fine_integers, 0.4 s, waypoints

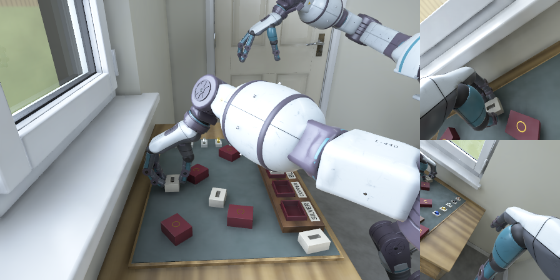R 589 -512 264, 0 0 -100, 100 0 0, 119, tips 21 -14 152, 30 130 154, 6 130 155. L 923 12 49, 0 0 -100, -100 -2 0, 32, tips 21 -30 153, 34 -81 155, 9 -82 154. Base. Camera 843 619 452, -4 -90 -44, -100 5 -1
58928,-51227,26415,22210,22216,-3,11900,2128,-1362,15190,2993,12959,15360,575,13026,15451,92272,1203,4858,-22400,22025,-86,3151,2138,-2951,15306,3388,-8090,15503,868,-8194,15422,0,0,0

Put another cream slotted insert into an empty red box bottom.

58839,-51173,26418,22209,22213,-1,11900,2124,-1353,15192,2996,12954,15362,572,13023,15453,86327,2490,8858,-22296,22106,117,1748,2259,-4727,14912,3272,-7126,15266,824,-7333,15135,80,39,5
